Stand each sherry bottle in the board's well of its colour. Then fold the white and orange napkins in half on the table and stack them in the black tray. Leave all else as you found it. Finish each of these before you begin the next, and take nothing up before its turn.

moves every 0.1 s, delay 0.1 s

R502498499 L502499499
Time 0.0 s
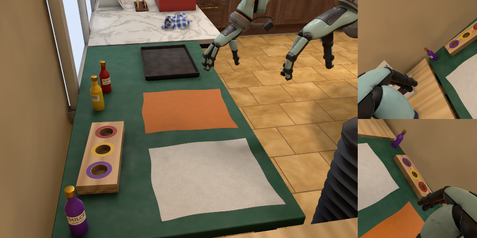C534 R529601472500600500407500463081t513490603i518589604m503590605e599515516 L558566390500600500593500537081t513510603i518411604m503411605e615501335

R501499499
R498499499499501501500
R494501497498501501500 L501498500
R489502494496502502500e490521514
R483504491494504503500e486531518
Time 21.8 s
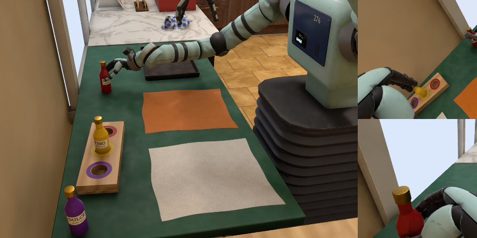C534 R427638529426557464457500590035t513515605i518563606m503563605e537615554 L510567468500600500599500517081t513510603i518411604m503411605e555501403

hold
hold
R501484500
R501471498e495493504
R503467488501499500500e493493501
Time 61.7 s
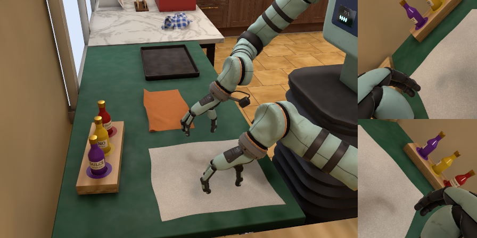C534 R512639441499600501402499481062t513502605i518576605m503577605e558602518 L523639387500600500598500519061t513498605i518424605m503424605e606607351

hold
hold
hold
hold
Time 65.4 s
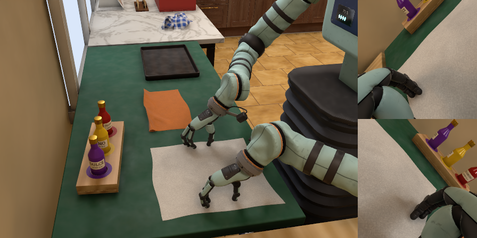C534 R512652441500600500402500480039t512511604i517555604m503570604e559603517 L522652387499600500598501519055t513496604i518432605m503425605e608607351

Rt502519491i500486495m500485498 Lt504464485i500518493m500515497
Rt502519491i499485494m500487498 Lt502481491i500514495m500515498
Rt503520490i498482493m500491499 Li499515494
Rt504521489i500480491m500494499 Lt502483491i498517494m501510499
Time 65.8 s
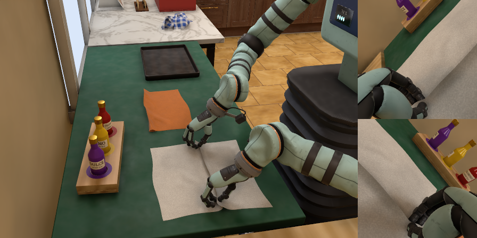C534 R511652441499600500402499480001t514536599i517547602m504554602e559603517 L522652387500600500598500519003t515462599i518453601m503442602e608607351

Rt504521488i499479490m500493498 Lt502482490i495518493m501507499
Rt504523487i499477489m500492498 Lt502481489i494518492m501508498
R501499502t503520490i499479491m500493498 L502499500t503483491i496518492m500506499
R503492501t502516493i499482493m501495499e498499501 L503492499t503486493i497516493
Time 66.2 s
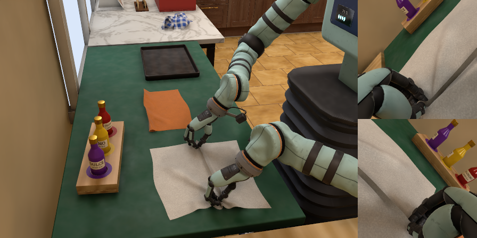C534 R512652441499600500402499480000t513537600i517546603m503551603e559603517 L522652387499600500598501519000t513460599i520454603m504452602e608607351

R505484500501501499500t502514494i498483493m501495499e498498501 L505483499t503488495i498515494m500504499
R505479499t502513495i499484493 L505479501t503490496i498514495m500504499
R504481500t502511496i499485494m500497499 L505481502t502491497i496511496m500503499
R503489501i498486494m500497499 L503489502
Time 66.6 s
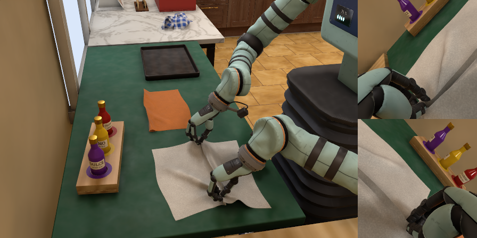C534 R513647441500600500402500481000t513536601i518545605m504549603e559603517 L523646387500600500598500519000t513461600i522456604m504452603e609607350

Rt503510496 Lt502491497
Ri503487495 Lt503492497m500504499
Rt504510496
Rm500498499 Lt503493497
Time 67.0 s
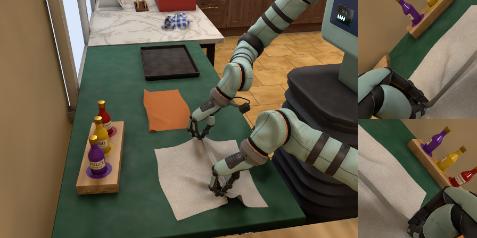C534 R513644441500600500402500481000t511536602i515545605m504549604e559603517 L524644388500600500598500519000t511461601i518455605m503452604e609607351

Rt502510496
Rt502510497m500499500
hold
Ri497489496 Lt503493498i499511496
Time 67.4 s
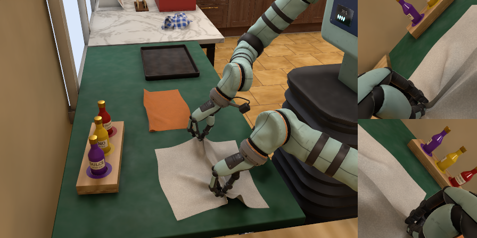C534 R513644441500600500402500481000t512536602i519543605m504547603e559603517 L524644388500600500598500519000t511462601i518455605m503453604e609607351

Rm500498500
Ri497488495
Rt503511496i498487495 Lt503492497i497511495
hold
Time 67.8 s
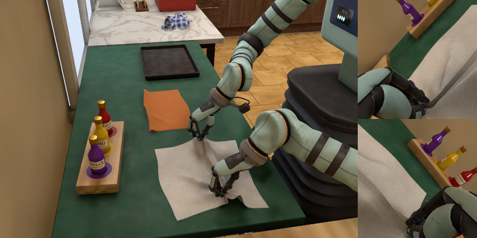C534 R513644441500600500402500481000t511536603i517543606m503546604e559603517 L524644388500600500598500519000t512462602i520455606m503453604e609607351

Rm500498499
Li499512495
hold
R501498501 L502498500
R503488501 L504488500500500499500e497498496
R506475501500500499500 L506475501501500498500
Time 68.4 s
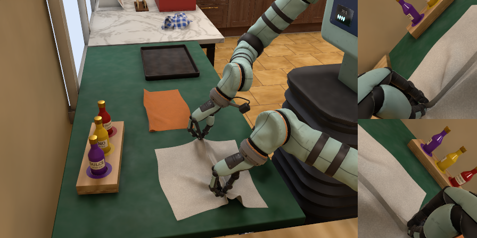C534 R513644441500600500402500481000t509535603i514542605m503547604e559603517 L524644388500600500598500519000t511462602i519455606m503453604e609607351

R509466501500500498500 L508465502501500498500
R510460502501500497500e499499494 L510460502500500497500
R511458503501500497500e498499491 L510458502500500497500
R511458502501500498500 L509458502500500497500
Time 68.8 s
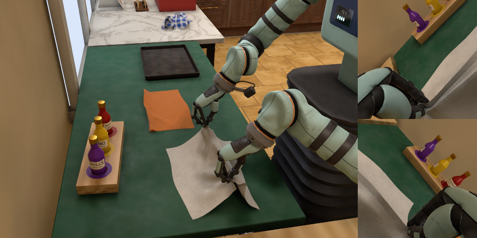C534 R516633441502600500402502481000t509535603i514542605m503547604e559603516 L527633388502600501598498519000t511462602i519455606m503453604e607607350

R508459501501500497500 L507458502501500496500
R504460500501500495500 L504459501501500494500
R491476498502500492500 L491476498501500492500
R476497496503500490500e482488484 L476497496501500489500
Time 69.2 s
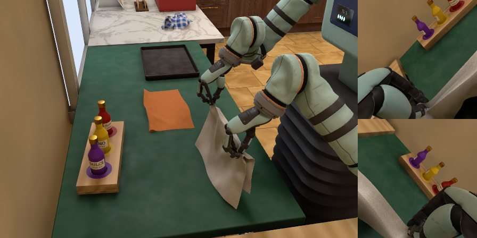C534 R520613442508600501402508481000t509535603i514543605m503547604e560605507 L530613389509600503598491519000t511462602i519455606m503453604e600607356

R470512494503500490500 L469511495501500489500
R470518495502500491500 L469518495501500491500
R472520496501500493500 L472520495502500493500
R473521496501500494500 L474520495502500494500
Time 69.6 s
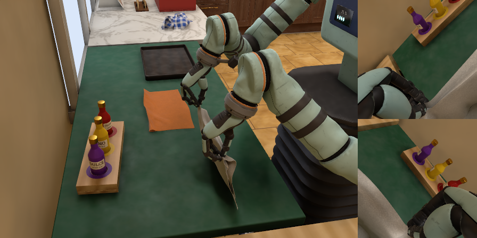C534 R508616439523597505405524482000t509535603i514543605m503547604e552599502 L519616386524597504595475519000t511462602i519455606m503453604e588603359

R476521496 L476520495501500497500
R478520496500500499500 L479520496500500499500
R480520497 L481520496
R481520498499500502500 L482520497499500502500
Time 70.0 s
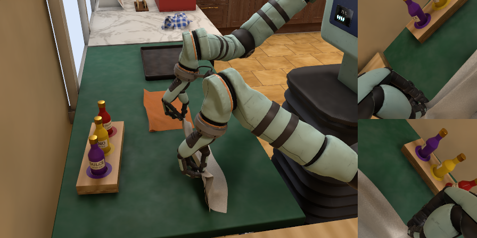C534 R498626437530595507407531482000t509535603i514543605m503547604e547594499 L508626384531595506593468518000t511462602i519455606m503453604e582600360

R483520498499500504500 L484520497499500504500
R484519498499500505500 L485519497499500505500
R484520499499500506500 L485520497499500506500
R484521499498500506500 L485520497499500506500
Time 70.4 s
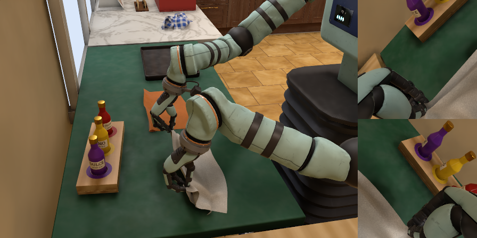C534 R490634436528596506406529482000t509535603i514543605m503547604e545592497 L501634383529595506594470518000t511462602i519455606m503453604e579598360

R484521498498500505500 L485520498499500505500
R484520498499500505500 L485520498499500505500
R485519498499500505500 L485519497499500505500
R487517498499500505500 L487518497499500505500
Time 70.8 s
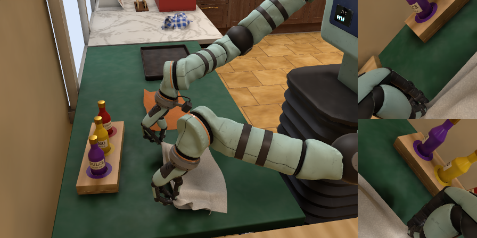C534 R482644434522598504404522481000t509535603i514542605m503547604e544590493 L493645381522597504596477519000t511462602i519455606m503453604e577597362

R492511499499500504500 L492511499
hold
R500499502 L501499500
L502498500500500501500
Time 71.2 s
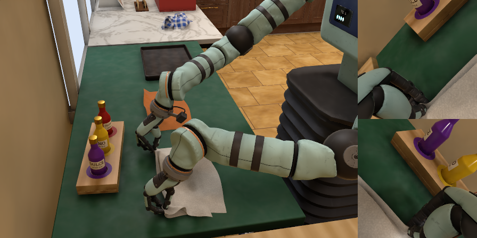C534 R478650433518598503403518481000t509535603i514542605m503547604e544589490 L488650380519598503596481519000t511462602i519455606m503453604e575596364

L501498500
L500499500500500501500
hold
hold
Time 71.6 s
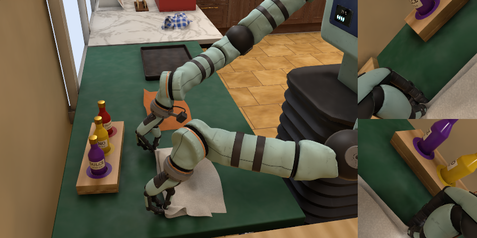C534 R478650434517598503403517481000t509535603i514542605m503547604e544589491 L489650380518598504597482519000t511462602i519455606m503453604e575596364

hold
Rt505511496i502488495 Lt503493498i498510496m500503499
Rt504500499i503498499m500504500 Lt502503500i499500498m500496500
Rt504486501i502516501m500513501 Lt502517503i499487500m500487501
Rt503479502i501522500m500516501 Lt502523503i500482500m500484501
Rt502479502i500522500m500514501 Lt501522502i500481500
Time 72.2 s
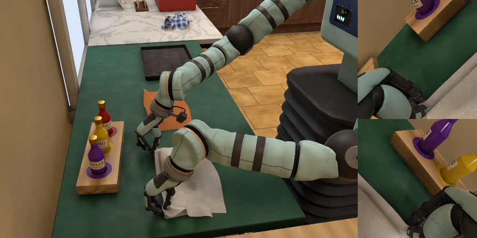C534 R478650434517599503403517481002t511533603i517544606m503551604e544589491 L488650380517598504597482519002t512465602i518453605m503449605e575596363

Rt500488501i500513499 Lt500513501i500489500m500493500
Ri500504499 Lt500505500
hold
hold
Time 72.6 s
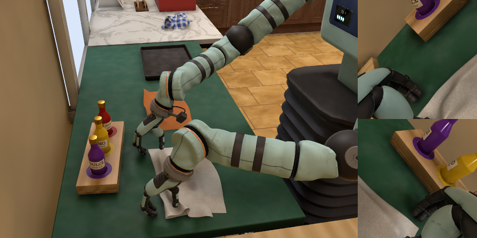C534 R478650434517599503403517481038t513514605i518565605m503564605e544589491 L488650380517598504597482519038t513486605i518436605m503436605e575596363

hold
R501495500500500502500 L502495501500500501500
R502488501500500504500 L502488501499500504500
R503482501499500507500 L502482501499500507500
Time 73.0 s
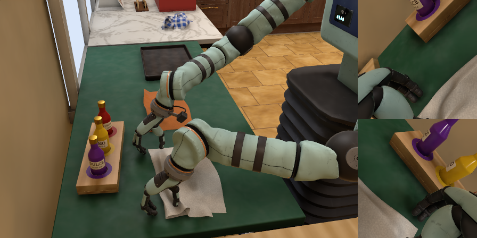C534 R478649433516599503403516481038t513514605i518564605m503565605e544589491 L489650380517599504597483519038t513486605i518435605m503436605e576597363

R503480501498500508500 L503479501499500508500
R502480501499500508500 L503479501498500508500
R502481500499500507500 L502481500498499508500
R501485500499499506500 L501485500499499506500
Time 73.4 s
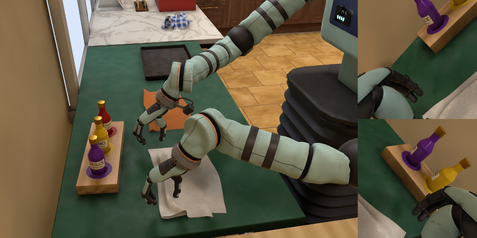C534 R478641434503600501402504481038t512514605i518564605m503565605e545592497 L489641380504600501598496519038t513486605i518435605m503436605e580599360

R501492501 L501492501499500503500
Re498497502 L501497501
hold
hold
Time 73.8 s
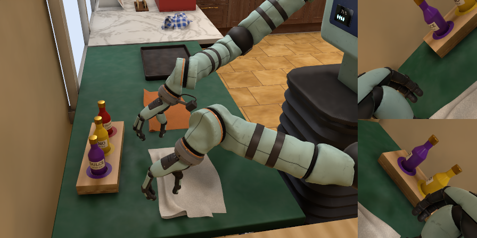C534 R478638434500600500402500480038t512514605i518564605m503565605e545592499 L489638380500600500598500520038t513486605i518435605m503436605e582600359

R515503500499501502500t500499500i500501500m500501500 L512503502500501502500t500501500i500499500m500499500
R528507500499501505500 L523506503500501505500
R536508501499501506500 L530508504499501506500e529513490
R537510501499501505500 L530510504499501505500
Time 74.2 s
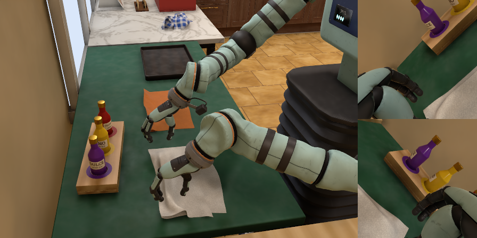C534 R483640433496600500402496481039t512513605i518565605m503565605e549596501 L493640381496600500598504519039t513486605i518435605m503435605e587602358

R527513500499501504500 L522513503499501504500
R516515500499500502500 L513514501
R507516500 L506516501500500501500
R503516501500500500500e501500500 L503516501
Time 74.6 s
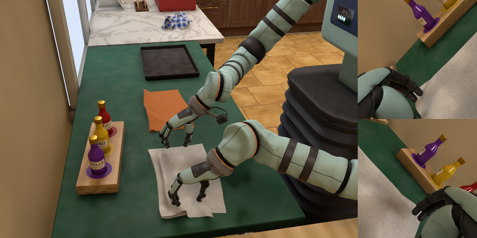C534 R496646434490599498402490482040t512513605i518565605m503565605e557603505 L503646382490599498598510518039t513487605i518435605m503435605e597606356

R505511502e501500502 L505511502
R508505503 L509505503
R511502503 L512501504
R513501504 L514501504
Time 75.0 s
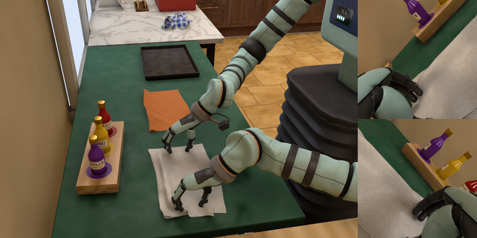C534 R498651434490599498402490482038t513515604i518565605m503565605e559604506 L505651383489599498598511518037t512484604i518435605m503435605e600607356

R513501504 L513501503t501504500
R512500504t500496500 L513501503t501505500
R512499504t500495500 L513499504t500506501
R511496504t500494500 L513496503t500507501
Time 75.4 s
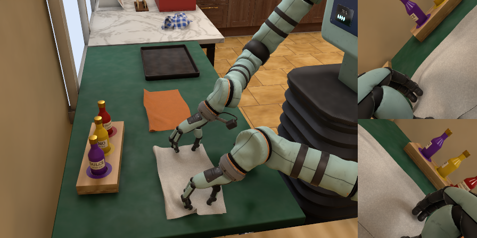C534 R503651436490599498402490482036t513516604i518565605m503565605e562606508 L511651384489599498598511518036t513484604i518435605m503435605e604609356

R507485502t500494500 L508486502t500507501
R501475501t500501500i500498500m500497500 L501475501t500499500i500503500m500503500
R489475499500500499500t500504500m500499500e488493496 L490474498500500498500t500492499m500502499e484494497
R477480497501500497500t500511499i500495499m500497499e479488491 L479480495501500496500t500497500i500502500m500502500
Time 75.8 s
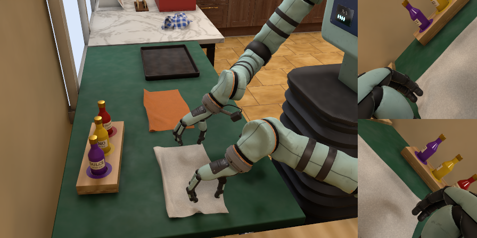C534 R504644436490599498402490482040t513512604i518564605m503564605e564607509 L512644385490599499598510518040t513489605i518436605m503436605e607610356

R467487496501500495500t500501500i500501500m501500500e475484486 L469487491501500495500t500497500i500502500m500502500
R462492495501500495500t500505500i500497500m500497500e473480484 L465492490501500495500t500492499i500506499m500504500
R464494496501500496500t500498501i500501501m500500501 L468494491501500496500t500499500i500501500m501500500
R472495497500500496500 L474495493500500497500i500499500m500499500
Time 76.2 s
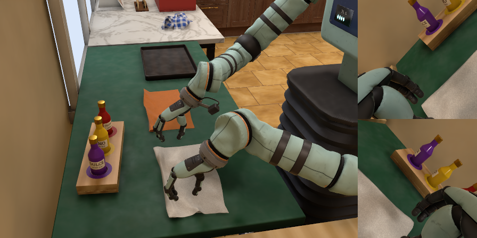C534 R489640434497600500402497482032t513517604i518562605m503562605e554600504 L499640381497600500598502518030t513482604i518440605m503439605e593605356

R485496499t500498500 L486496497500500498500
hold
hold
L502498500
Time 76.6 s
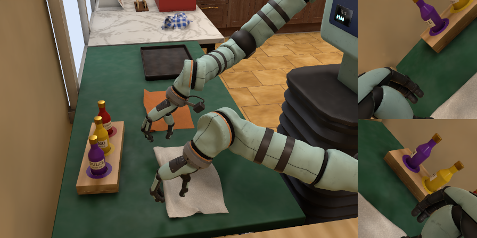C534 R483639433500600500402500482034t513516604i518563605m503563606e549596500 L493639380500600501598499518033t513484605i518438605m503437605e586601357

R501500500 L501500500
R500507500 L500507500
R499515501 L500515501
R500520502500500499500 L501520502500499499500
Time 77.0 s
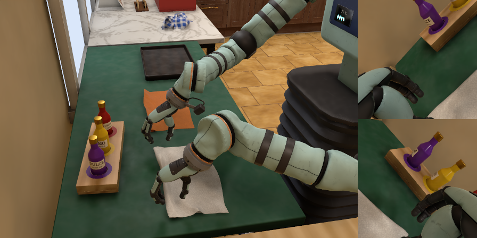C534 R483642433500600500402500482034t513516604i518563605m503563606e549596500 L493642379500600500598500518034t513484605i518438605m503437605e586601357

R500521501500499499500 L501521501
R500518501 L501518501
R500513501 L501513501
R501507501500500500500 L501506501
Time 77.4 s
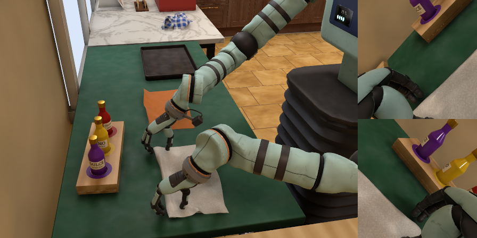C534 R483651434501600500402501481034t513516604i518563605m503563606e549596498 L493651380501600500598499519034t513484605i518438605m503437605e586602359

R501501501
hold
Rm500499500
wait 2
R501500501t500502500i500497500m500497500 L500501500t500497500i500503500m500503500
Rt500505500i500495500m500495500 Lt500495500i500505500m500505500
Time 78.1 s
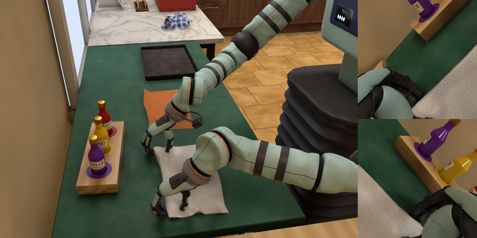C534 R483652434501600500402501481034t513516604i518563605m503563605e549596498 L493651380501600501598499519034t512484604i518438605m503437605e586602360

Ri500495500
Ri500495500m500494500 Li500505500m500505500
Rt500504500i500495500m500494500 Lt501499500i500505500m500505500
Rt500504500i500495500m500494500 L500501500i500505500m500505500
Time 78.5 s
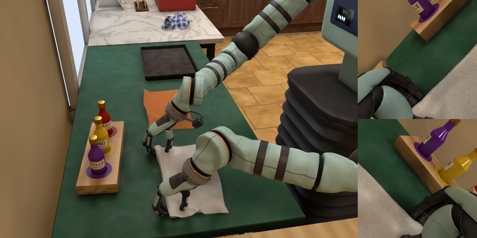C534 R483652434501600500402501481026t513519604i518557605m503558606e549596498 L493651380501600501598499519027t512483605i518443605m503443605e586602360

Rt500504500i500494500m500494500 Li500505500m500505500
Rt500505500i500494500m500494500 Li500505500m500505500
Rt500506500i500494500m500494500 Li500505500m500505500
Rt500506500i500493500m500494500 Li500505500m500505500
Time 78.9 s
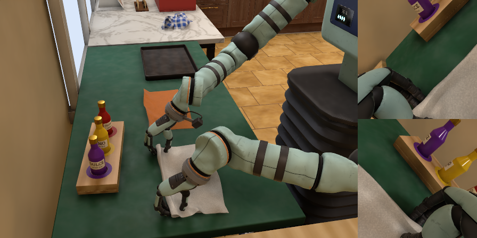C534 R483651434501600500402501481017t513522605i518553606m503551606e549596498 L493651380501600501598498519022t512484605i518449605m503449605e586602360

Rt500506500i500492499m500494500 Li500505500m500505500
Rt500506500i500490499m500494500 Li500505500m500505500
Rt500506500i500489498m500494500 Li500506500m500505500
Rt500506500i500491498m500493499 Li500506499m500505500
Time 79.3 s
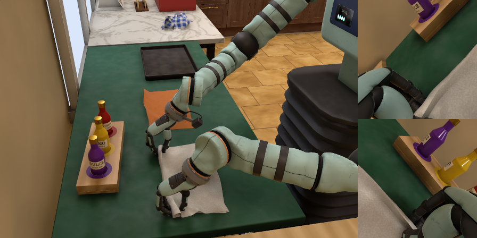C534 R483651434501600500402501481007t513527605i518548607m503545606e549596498 L493651380501600501598498519018t512484605i518454606m503454605e586602360

Rt500507499i500493498m500493499 Li500506499m500506500
Rt500508499 Lt501496500m500504500
Rt501510497i499494498m501495497 Lt501489498i499504498m500502498
Rt501517495i498490496m501493496 Lt502481496i499508496m501505497
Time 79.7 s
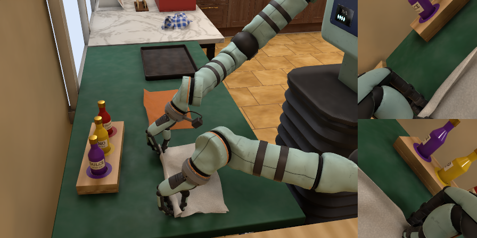C534 R483651434501600500402501481000t513529606i519541605m503541607e549596498 L493651380501600501598499519011t512484605i518460605m503459606e586602360

Rt502522492i497487494m501491495 Lt502477494i498510495m501506496
Rt502522492 Lm501505498
hold
Lm500505498
